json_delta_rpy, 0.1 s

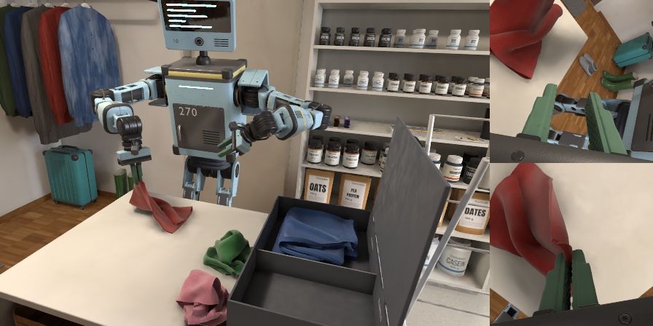R 520 -42 972, 6 13 -99, 82 -57 -2, 4. L 388 240 1092, -8 -81 -58, -79 -31 53, 31. Base. Camera 1453 667 1467, -90 -28 -35, -31 95 4

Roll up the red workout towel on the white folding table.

{"right": {"position": {"x": -2.3, "y": 0.8, "z": 11.4}, "rotation": {"roll": -0.2, "pitch": -0.2, "yaw": 0.9}, "grip": 0.00}}
